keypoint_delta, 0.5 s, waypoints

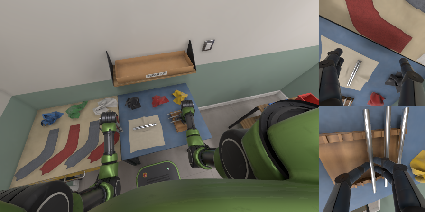R 194 916 430, -7 95 31, -28 -31 91, 6, tips 0 -12 145, 12 11 147, -12 11 147. L -326 817 344, 0 100 0, -56 0 83, 126, tips 0 75 145, 12 -74 147, -12 -74 147. Base. Camera 1730, 0 85 52, 100 0 0

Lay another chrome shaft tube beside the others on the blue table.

R469468486495495518499496506t500510496i500491496m500491496 L500500500 B500500500
